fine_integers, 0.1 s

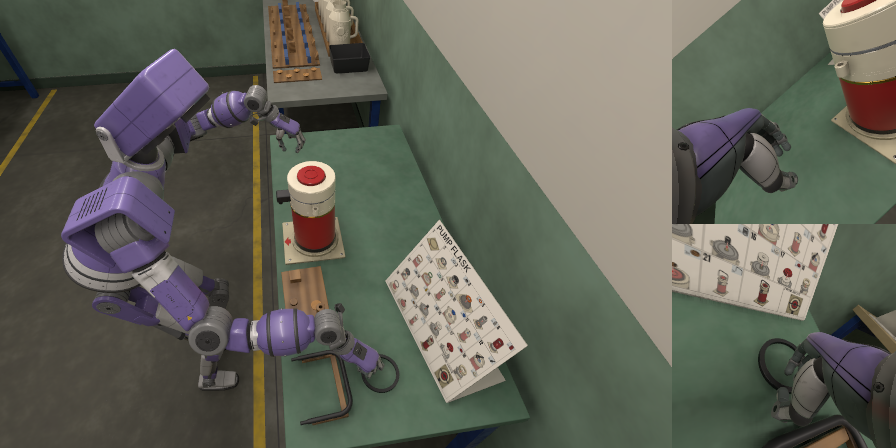R 591 -399 16, 0 0 -100, 86 -50 0, 11, tips 17 28 106, 18 66 108, 6 43 75, -10 40 66. L 450 370 234, 0 0 -100, -98 18 0, 33, tips 15 -22 124, 24 -71 126, 7 -71 126, -10 -41 66. Base. Camera 448 -817 1122, 10 66 -75, 99 -14 0
59096,-39864,1586,-27202,-15658,-35,1127,1694,2830,10635,1757,6574,10753,634,4341,7471,-981,3974,6608,44972,37040,23371,-20124,24069,-20,3320,1494,-2245,12443,2363,-7067,12552,663,-7062,12567,-1000,-4050,6599,0,0,0

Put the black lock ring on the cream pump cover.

59096,-39864,1186,-27200,-15660,-31,1111,1686,2763,10600,1753,6577,10751,633,4341,7480,-981,3995,6576,44977,37034,23368,-20121,24068,-18,3302,1464,-2203,12442,2364,-7061,12554,679,-7100,12598,-997,-4051,6544,5,9,-1
